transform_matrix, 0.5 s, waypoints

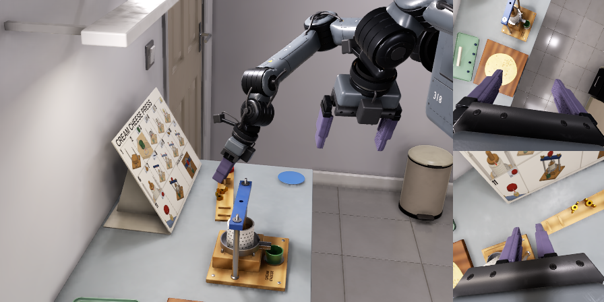R 520 -352 160, 43 -5 -90, -46 -87 -17, 28. L 378 173 504, 1 -35 -94, -99 9 -4, 94. Base. Camera 729 1018 907, -14 -89 -44, -99 15 3
right matrix: 0.776 -0.459 0.433 0.520 -0.486 -0.873 -0.054 -0.352 0.403 -0.168 -0.900 0.160; gripper: 0.028
left matrix: -0.103 -0.995 0.009 0.378 -0.931 0.093 -0.353 0.173 0.350 -0.045 -0.936 0.504; gripper: 0.094
base: 0.000 0.000 0.000

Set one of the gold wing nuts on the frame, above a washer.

right matrix: 0.601 -0.791 0.119 0.525 -0.796 -0.606 -0.007 -0.451 0.078 -0.091 -0.993 0.097; gripper: 0.025
left matrix: -0.103 -0.995 0.009 0.379 -0.931 0.093 -0.353 0.173 0.350 -0.045 -0.936 0.504
